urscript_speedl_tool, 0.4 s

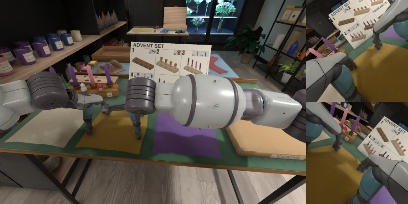R -61 426 409, 0 100 0, -7 0 100, 105, tips 21 -3 154, 30 120 155, 6 125 154. L -243 426 431, 0 100 1, -28 1 -96, 107, tips 21 5 154, 30 -121 155, 6 -125 155. Base. Head 4 37. Camera 446, 0 60 80, 100 0 0

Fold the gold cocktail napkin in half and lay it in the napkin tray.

speedl(in_tool([0.000, 0.000, -0.016, 0.00, 0.00, 0.00]), a=5) # right
rq_move(47) # right
set_thumb([0.000, 0.000, -0.001]) # right
set_index([0.001, -0.001, -0.001]) # right
set_middle([0.000, 0.000, 0.000]) # right
speedl(in_tool([0.000, -0.002, -0.016, 0.00, 0.00, 0.00]), a=5) # left
rq_move(60) # left
set_thumb([0.000, -0.018, 0.001]) # left
set_index([0.000, 0.011, 0.002]) # left
set_middle([0.001, 0.004, 0.001]) # left
set_base([0.000, 0.000, 0.000])
set_head([0.00, 0.00])
